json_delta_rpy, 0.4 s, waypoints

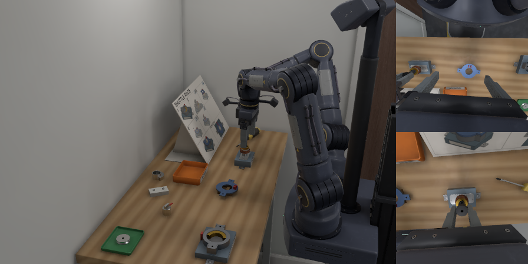R 405 -246 965, 0 0 -100, 9 -100 0, 26. L 343 -31 1062, 0 0 -100, 0 100 0, 110. Base. Camera -4 1431 1737, 32 -86 -40, -94 -34 0

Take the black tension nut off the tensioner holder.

{"right": {"position": {"x": -3.8, "y": -13.0, "z": 23.4}, "rotation": {"roll": 0.0, "pitch": 0.1, "yaw": -2.6}, "grip": 0.15}, "left": {"position": {"x": 2.8, "y": -7.9, "z": -2.5}, "grip": 0.64}}
